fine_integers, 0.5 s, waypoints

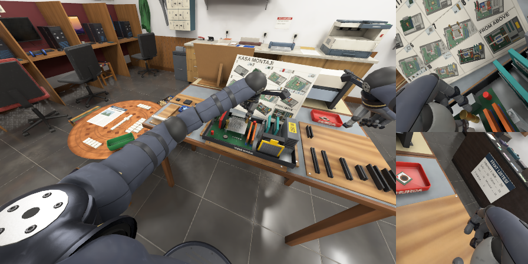R 747 -343 921, 0 1 -100, 56 -83 0, 25, tips 17 19 106, 16 75 108, 6 44 74, -10 40 66, -21 39 60. L 698 45 890, 1 1 -100, -100 -2 -1, 0, tips 8 -36 124, 24 -56 126, 7 -45 69, -10 -42 62, -21 -41 56. Base. Camera 125 36 1261, 66 32 -68, 44 -90 0
74691,-34279,92120,-29970,-9237,-19,2495,1665,1913,10642,1627,7459,10782,620,4357,7427,-1012,4026,6591,-2144,3877,5960,69796,4456,88993,-22264,21910,-42,0,781,-3622,12426,2396,-5589,12577,705,-4498,6898,-996,-4186,6183,-2137,-4067,5561,0,0,0

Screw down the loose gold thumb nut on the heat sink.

74724,-34259,92102,-29961,-9266,-19,2540,1675,1904,10643,1616,7511,10780,622,4364,7388,-1017,4063,6526,-2114,3881,5971,69853,4490,88938,-22261,21915,-42,539,732,-3111,12438,2388,-6191,12583,701,-4503,6827,-1002,-4187,6205,-2099,-4070,5556,7,0,7
